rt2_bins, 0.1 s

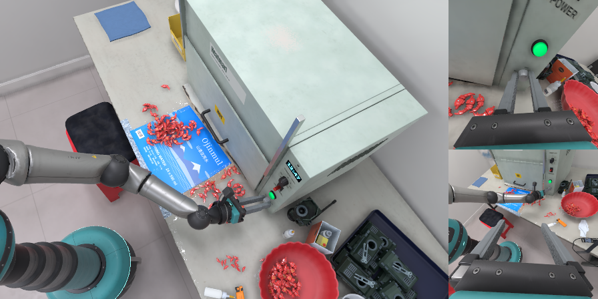R 402 -86 1162, -1 80 -60, 93 -21 -29, 80. L 624 379 830, 78 53 -32, 62 -62 49, 23. Camera 507 121 1699, -6 41 -91, 96 28 6

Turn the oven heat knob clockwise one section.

0 128 128 128 128 128 128 0 128 128 128 139 139 128 254
